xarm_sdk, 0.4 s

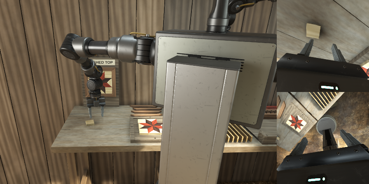R 316 13 453, 0 0 -100, 0 -100 0, 110. L 216 661 67, -1 0 -100, 71 -70 -1, 61. Base. Camera -673 -91 654, 83 43 -35, 46 -89 2
right.set_servo_cartesian([316.5, 12.6, 452.6, 180.0, 0.0, 0.0])
right.set_gripper_position(850)
left.set_servo_cartesian([215.7, 660.6, 66.7, -179.7, 0.3, 45.6])
left.set_gripper_position(474)
base.move(0.0, 0.0, 0.0)

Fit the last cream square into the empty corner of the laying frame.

right.set_servo_cartesian([316.8, 12.5, 452.7, 180.0, 0.0, 0.0])
left.set_servo_cartesian([199.9, 704.5, 52.8, -179.9, -0.1, 47.1])
